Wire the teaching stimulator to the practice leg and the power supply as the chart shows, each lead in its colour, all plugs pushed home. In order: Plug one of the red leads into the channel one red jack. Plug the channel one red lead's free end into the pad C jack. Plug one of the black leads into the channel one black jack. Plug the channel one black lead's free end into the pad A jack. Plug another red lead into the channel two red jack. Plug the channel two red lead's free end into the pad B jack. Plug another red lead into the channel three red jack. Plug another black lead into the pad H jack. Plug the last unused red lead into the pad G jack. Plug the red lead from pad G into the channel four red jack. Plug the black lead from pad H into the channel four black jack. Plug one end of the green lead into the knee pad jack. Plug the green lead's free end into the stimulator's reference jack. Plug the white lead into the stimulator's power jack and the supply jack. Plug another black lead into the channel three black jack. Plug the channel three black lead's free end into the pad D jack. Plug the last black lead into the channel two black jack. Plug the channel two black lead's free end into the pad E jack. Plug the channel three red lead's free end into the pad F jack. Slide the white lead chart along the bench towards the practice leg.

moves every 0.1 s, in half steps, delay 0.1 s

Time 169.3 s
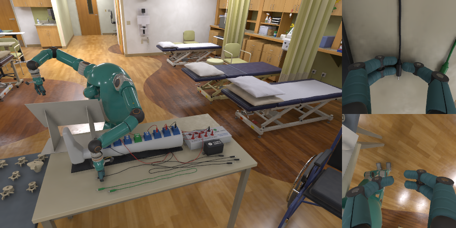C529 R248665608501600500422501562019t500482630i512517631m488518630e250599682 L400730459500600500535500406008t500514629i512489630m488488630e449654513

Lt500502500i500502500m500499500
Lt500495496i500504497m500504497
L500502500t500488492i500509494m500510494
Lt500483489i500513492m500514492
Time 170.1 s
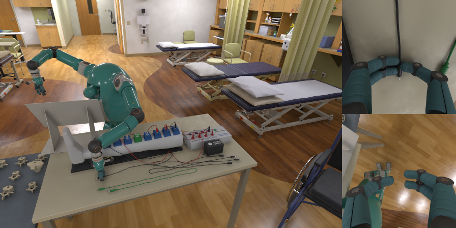C529 R248664608501600500422501562019t500482630i512517631m488518630e250599682 L400730460500600500535500406002t500511628i512492629m488491629e449654513

hold
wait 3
L504476500
L511450500499498502500
L526422500497492501500
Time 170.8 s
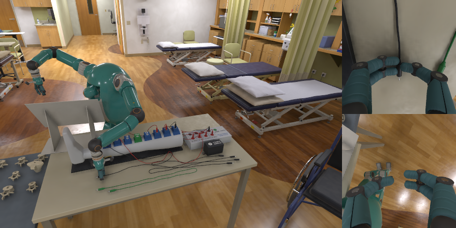C529 R248665608501600500422501562019t500482630i512517631m488518630e250599682 L400726459500600500535500406002t500511628i512492629m488491629e450653513

L546408505496488498500
L567404505496484498500
L585414506494480499500
L600424506492478499500
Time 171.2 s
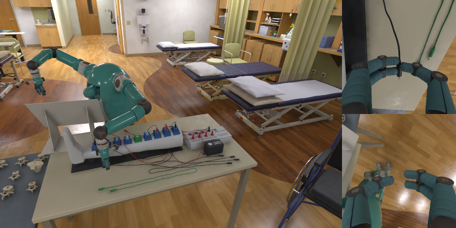C529 R248664608501600500422501562019t500482630i512517631m488518630e250599682 L412707460501600497545497411002t500511628i512492629m488491629e460640516

L610436509492478499500
L613450510493478497500
L611462511491480496500
L613470512489480495500
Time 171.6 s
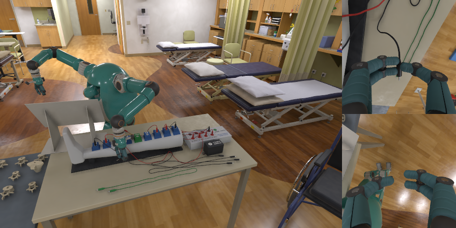C529 R249664608501600500422501562019t500482630i512517631m488518630e250599682 L437694462504599490559490420002t500511628i512492629m488491629e472615526

L618472515487480494500
L624474517486482492500
L625478524485484489500
L623482532484486486500
